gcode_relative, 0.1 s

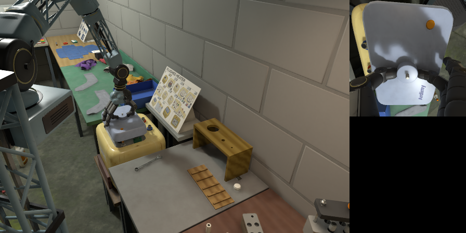R 682 -79 122, -2 3 -100, -66 75 4, 42, tips 0 -35 159, 30 96 175, 0 30 160, -30 97 175. Camera -456 -644 878, 83 19 -52, 23 -97 0

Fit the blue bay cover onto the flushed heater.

G91 G1 X0.5 Y0.8 Z-2.7 A0.0 B0.0 C0.0 S26.6
